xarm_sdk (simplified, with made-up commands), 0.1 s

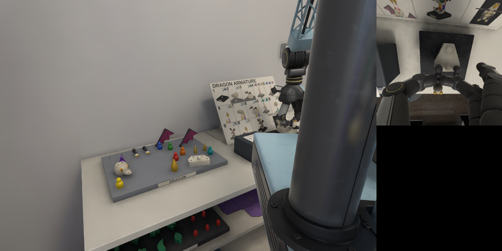R 674 9 98, 4 -6 -100, 62 -78 8, 6, tips 0 -18 159, 30 95 176, 0 12 161, -30 95 176. Camera -233 291 409, 93 17 -34, 17 -98 -4
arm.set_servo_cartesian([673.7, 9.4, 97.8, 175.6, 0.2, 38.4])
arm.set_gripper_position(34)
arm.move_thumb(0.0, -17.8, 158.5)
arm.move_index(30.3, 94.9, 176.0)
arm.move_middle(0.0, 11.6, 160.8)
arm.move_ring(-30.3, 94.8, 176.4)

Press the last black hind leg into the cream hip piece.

arm.set_servo_cartesian([674.7, 8.3, 93.6, 175.3, 0.1, 38.4])
arm.set_gripper_position(0)
arm.move_thumb(0.0, -6.1, 151.4)
arm.move_index(30.3, 95.4, 175.9)
arm.move_middle(0.0, -6.5, 149.6)
arm.move_ring(-30.3, 94.7, 176.5)
